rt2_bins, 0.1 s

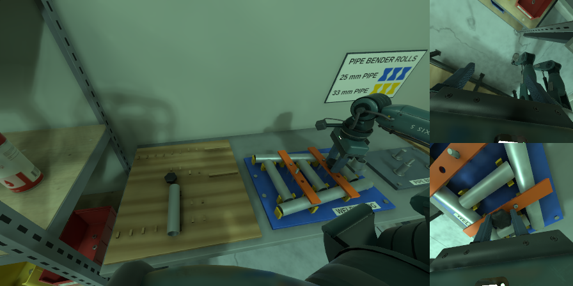R 295 -547 81, 0 0 -100, 82 -57 0, 39. L 201 421 175, 0 0 -100, 8 -100 0, 110. Base. Head -24 40. Camera 107 -34 490, 70 -31 -64, -41 -91 0

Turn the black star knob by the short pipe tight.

0 128 128 128 128 128 84 178 128 128 128 128 128 128 0 128 128 128 128 128
